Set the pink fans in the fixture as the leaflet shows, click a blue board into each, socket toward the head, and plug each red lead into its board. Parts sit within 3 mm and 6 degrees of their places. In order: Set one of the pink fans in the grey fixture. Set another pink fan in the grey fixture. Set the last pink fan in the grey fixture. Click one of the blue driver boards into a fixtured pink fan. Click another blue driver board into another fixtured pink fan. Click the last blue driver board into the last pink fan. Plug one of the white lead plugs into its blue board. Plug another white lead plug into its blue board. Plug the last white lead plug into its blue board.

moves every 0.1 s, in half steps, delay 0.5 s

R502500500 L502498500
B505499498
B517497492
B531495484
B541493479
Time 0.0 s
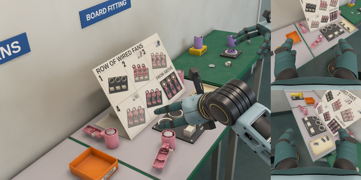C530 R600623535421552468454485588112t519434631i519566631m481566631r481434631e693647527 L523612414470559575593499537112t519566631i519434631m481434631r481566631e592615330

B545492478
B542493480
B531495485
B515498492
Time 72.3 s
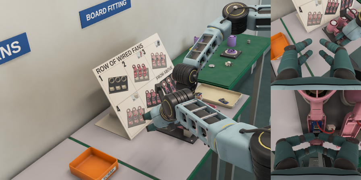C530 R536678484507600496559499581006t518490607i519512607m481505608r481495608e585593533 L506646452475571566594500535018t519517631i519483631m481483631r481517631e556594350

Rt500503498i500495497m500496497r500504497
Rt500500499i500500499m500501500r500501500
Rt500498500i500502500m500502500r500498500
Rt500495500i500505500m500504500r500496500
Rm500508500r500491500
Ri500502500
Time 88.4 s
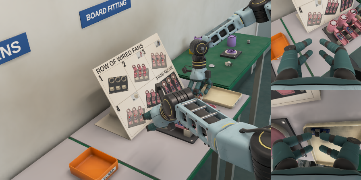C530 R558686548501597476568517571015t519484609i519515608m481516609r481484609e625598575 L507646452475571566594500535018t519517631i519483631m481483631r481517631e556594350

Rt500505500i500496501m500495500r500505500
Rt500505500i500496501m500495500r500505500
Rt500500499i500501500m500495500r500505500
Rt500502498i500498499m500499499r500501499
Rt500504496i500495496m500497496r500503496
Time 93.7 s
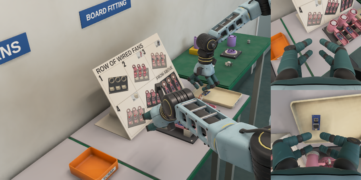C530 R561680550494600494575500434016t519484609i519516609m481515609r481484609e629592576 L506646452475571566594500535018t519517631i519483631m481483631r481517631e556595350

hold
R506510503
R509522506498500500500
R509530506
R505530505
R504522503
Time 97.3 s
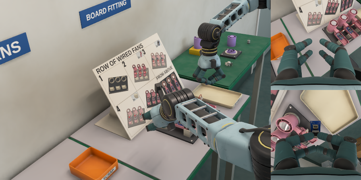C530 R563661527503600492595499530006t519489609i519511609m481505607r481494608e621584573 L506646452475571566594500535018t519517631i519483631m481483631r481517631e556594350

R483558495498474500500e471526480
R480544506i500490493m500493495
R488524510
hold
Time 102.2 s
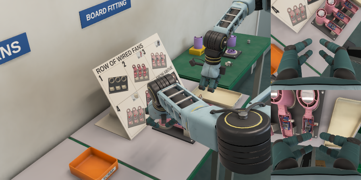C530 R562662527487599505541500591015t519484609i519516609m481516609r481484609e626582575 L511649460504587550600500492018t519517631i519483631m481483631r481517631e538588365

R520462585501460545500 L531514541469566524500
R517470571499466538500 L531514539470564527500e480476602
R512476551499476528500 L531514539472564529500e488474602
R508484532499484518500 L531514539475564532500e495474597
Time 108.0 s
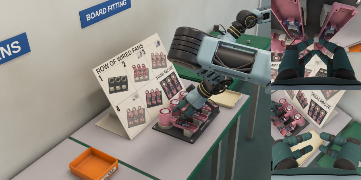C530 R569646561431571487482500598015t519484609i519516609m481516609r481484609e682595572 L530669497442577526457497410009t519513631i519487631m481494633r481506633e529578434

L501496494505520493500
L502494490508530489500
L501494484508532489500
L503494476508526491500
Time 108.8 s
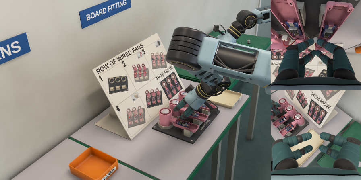C530 R569646561431571487482500598015t519484609i519516609m481516609r481484609e682595571 L530669496451579537443503418004t519509629i519489630m481496631r481505631e527576426

L482504488
L487504493
hold
hold
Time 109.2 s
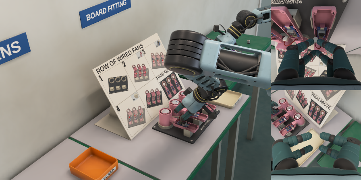C530 R569646561431571487482500598015t519484609i519516609m481516609r481484609e682595571 L530668492457579543437507423004t519509629i519489630m481496631r481505631e525574418

L500498498
hold
hold
hold
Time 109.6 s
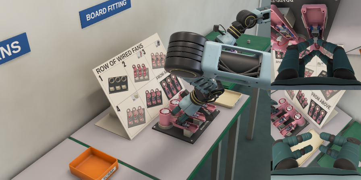C530 R569646561431571487482500598015t519484609i519516609m481516609r481484609e682595571 L527669490457579543437507423004t519509629i519489630m481496631r481505631e525574416

L502502500
hold
L500504502
L495506503
L496508501
L498508498
L501506496
L500506498
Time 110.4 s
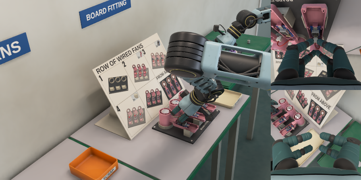C530 R569646561431571487482500598015t519484609i519516609m481516609r481484609e682595571 L527669491457579543437507423004t519509629i519489630m481496631r481505631e525575417

hold
hold
L500510498
L500516498
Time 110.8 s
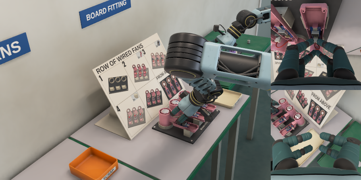C530 R569646561431571487482500598015t519484609i519516609m481516609r481484609e682595572 L527670491456579543437507423004t519509629i519489630m481496631r481505631e525576417

L501520496
L501522496
L500522498
L500520498
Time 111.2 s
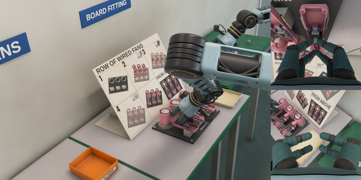C530 R569646561431571487482500598015t519484609i519516609m481516609r481484609e682595572 L526671491456579543437507423004t518509628i519489630m481496631r481505631e525576417

L500514498
L498508498
L500502498
L500498498
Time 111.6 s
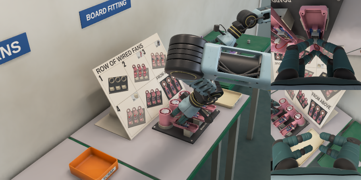C530 R569646561431571488482500598015t519484609i519516609m481516609r481484609e682594572 L527671491456579543437507423004t518509628i519489630m481496631r481505631e524577417

L500498498
hold
hold
Lt500469478i500547456m500545450r500454450
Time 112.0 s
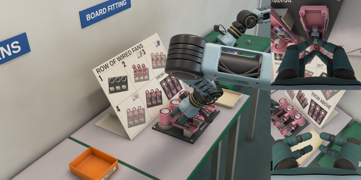C530 R569646561431571487482500598015t519484609i519516609m481516609r481484609e682595572 L527671491457579543437507423004t518509628i519488630m481496631r481505631e525576417

Lt500477486i500539470m500537466r500462466
Lt500493497i500517491m500512490r500487490
Lt500506502i500497500m500490499r500509499
Lt500508503i500494501m500488500r500512500
Lt500508503i500494501
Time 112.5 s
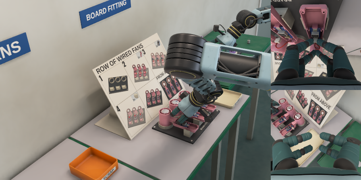C530 R569646561431571487482500598015t519484609i519516609m481516609r481484609e682595572 L527671491457579543437507423004t518509628i519488630m481496631r481505631e525576417

Lt500507502i500494501
Lt500508502i500494501
L498500498t500508502i500494501
L501494494t500508502i500494501
L504486491t501508502i500500501
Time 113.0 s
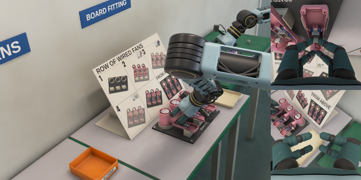C530 R569646561431571487482500598015t519484609i519516609m481516609r481484609e682595572 L527671491457579543437507423010t518513630i519486630m481487630r481512630e525576417

L518478481t501507502i500502500
L533474478500498502500t500502501
L550476495499492504500t500496499
L558482526497486506500
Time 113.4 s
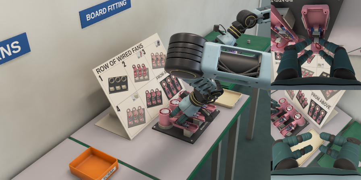C530 R569646561431571487482500598015t519484609i519516609m481516609r481484609e682595572 L527670491457579543437507423018t518515630i519481631m481483631r481517631e525575417

L566490560495478507500t500496499
L569494585494472509500
L566498588494470509500
L556502578494474509500
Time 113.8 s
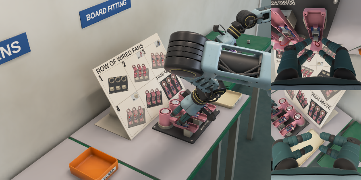C530 R569646561431571487482500598015t519484609i519516609m481516609r481484609e682595571 L530667489456579542438507422024t519522632i519482631m481483631r481517631e525573417

L530508555497484506500
L508512534500492502500
L493510517
hold
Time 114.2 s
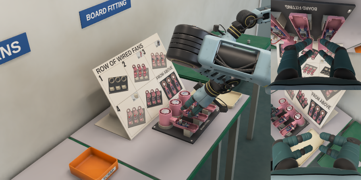C530 R569646561431571488482500598015t519484609i519516609m481516609r481484609e682595572 L542665501446578531451501413018t519517631i519482631m481483631r481517631e531577439

hold
hold
R502498498
hold
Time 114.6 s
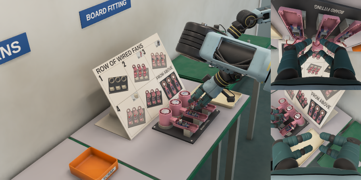C530 R569646561431571487482500598015t519484609i519516609m481516609r481484609e682595572 L546667509442577525458498409018t519517631i519482631m481483631r481517631e536581448

hold
L493504503500500502500
L486510509
L481512515500502502500
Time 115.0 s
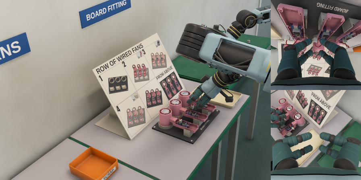C530 R569646561431571487482500598015t519484609i519516609m481516609r481484609e682595572 L545667510442577526458498409018t519517631i519482631m481483631r481517631e536581448

L481510515500502500500
hold
hold
hold
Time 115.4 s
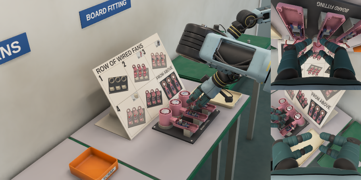C530 R569646561431571487482500598015t519484609i519516609m481516609r481484609e682595571 L544668510441577525458498409018t519517631i519482631m481483631r481517631e536581449

L500498498
hold
Lt500495500i500505500m500505500r500495500
hold
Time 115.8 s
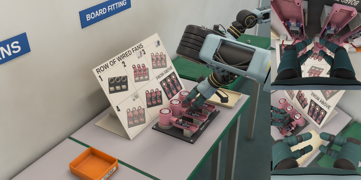C530 R569646561431571487482500598015t519484609i519516609m481516609r481484609e682595571 L542669513441577526457497410018t519517631i519482631m481483631r481517631e536582449

Lt500495500i500505500
Lt500495500i500505500m500505500r500495500
Lt499500500i500501500m500505500r500495500
Lt500500499m500505500r500495500
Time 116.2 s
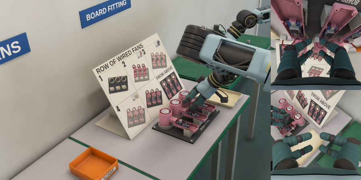C530 R569646561431571487482500598015t519484609i519516609m481516609r481484609e682595571 L541669513441577526457497410016t519516631i519483631m481484631r481516631e536582449

Lm500505500r500495500
Lt500498500i500503499m500501500r500499500
Lt500484493i500524488m500520488r500480488
Lt500472483i500541470m500537470r500463470
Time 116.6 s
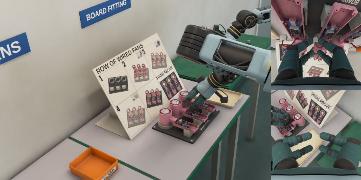C530 R569646561431571487482500598015t519484609i519516609m481516609r481484609e682595571 L541669513441577526457497410010t518512632i519486632m481491631r481509631e536582449

Lt500465473i500549453m500544454r500456454
L501498496502506498500t500466475m500543456r500457456
L501498494503514494500t500468477m500542456r500458456
L502496492506524491500
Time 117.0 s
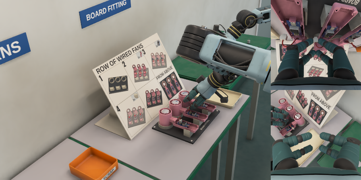C530 R569646561431571487482500598015t519484609i519516609m481516609r481484609e682595571 L541669513441577526457497410007t519511631i519488631m481494630r481506630e536582449

L502494488509532487500
L500494482509530487500
L499494473506522491500
L496496469503512494500
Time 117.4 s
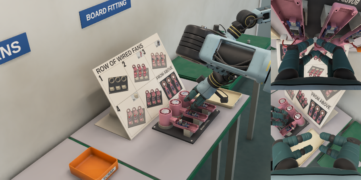C530 R569646561431571487482500598015t519484609i519516609m481516609r481484609e682595571 L542669513443577528454499411004t519508629i519488631m481496629r481504629e535582448

L492498468
L487502475
L481504484
L483504493
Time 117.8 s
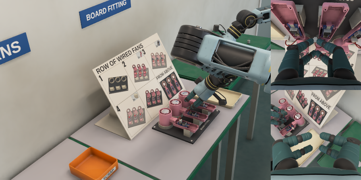C530 R569646561431571487482500598015t519484609i519516609m481516609r481484609e682595571 L542668510455579541439506421004t519508629i519488631m481496629r481504629e531579439

hold
L498500498
hold
hold
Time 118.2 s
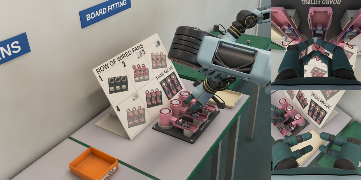C530 R569646561431571487482500598015t519484609i519516609m481516609r481484609e683595571 L540669506456579542438507422004t519508629i519488631m481496629r481504629e529578434

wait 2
L501500496
L499502496
L496504497
L494506499
L496508499
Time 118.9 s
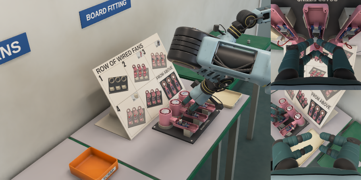C530 R569646561431571487482500598015t519484609i519516609m481516609r481484609e682595571 L538669506456579542438507422004t519508629i519488631m481496629r481504629e528578434

L498508498
L500506498
L500506498
hold
hold
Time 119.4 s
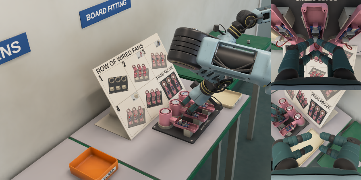C530 R569646561431571487482500598015t519484609i519516609m481516609r481484609e682595571 L538670506456580542438507422004t519508629i519488631m481496629r481504629e528578434

hold
hold
L501510496
L501514496
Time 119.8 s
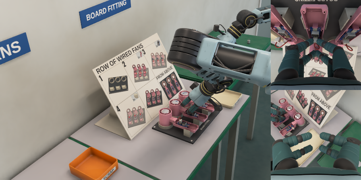C530 R569646561431571487482500598015t519484609i519516609m481516609r481484609e682595571 L538670506456579542438507422004t518508629i519488631m481496629r481504629e528579434

L501520496
L500524498
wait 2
L500514498
L498506498
